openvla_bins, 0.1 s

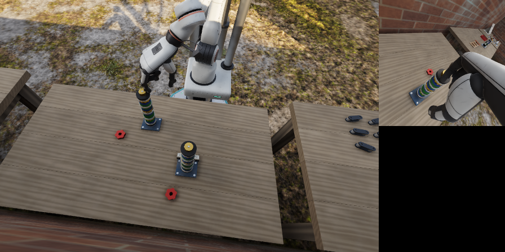R -126 -166 745, -5 50 87, -93 29 -22, 50, tips 21 16 177, 22 112 178, 9 62 105, -14 57 93, -30 55 84. Base. Camera 853, 4 -49 -87

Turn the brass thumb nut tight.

128 130 127 128 128 128 105 128 128 128 128 129 128 128 128 128 128 128 128 128 128 128 128 128 128
